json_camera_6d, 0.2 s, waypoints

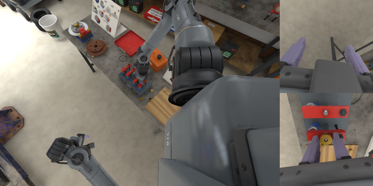R 24 -95 954, 1 38 93, 57 -76 31, 32. L -301 291 657, 0 38 93, 9 -92 37, 94. Base. Head -85 68. Camera 1020, 0 -38 -93
{"right": {"position": [0.024, -0.095, 0.954], "rotation": [-0.823, -0.523, 0.223, 0.569, -0.764, 0.305], "gripper": 0.032}, "left": {"position": [-0.301, 0.291, 0.657], "rotation": [-0.996, -0.080, 0.033, 0.087, -0.923, 0.374], "gripper": 0.094}, "base": [0.000, 0.000, 0.000], "head": [-1.484, 1.186]}

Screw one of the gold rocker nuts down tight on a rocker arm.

{"right": {"position": [0.024, -0.095, 0.954], "rotation": [-0.992, -0.112, 0.056, 0.125, -0.921, 0.369], "gripper": 0.032}, "left": {"position": [-0.301, 0.291, 0.657], "rotation": [-0.996, -0.080, 0.033, 0.087, -0.923, 0.374], "gripper": 0.094}, "base": [0.000, 0.000, 0.000], "head": [-1.483, 1.186]}
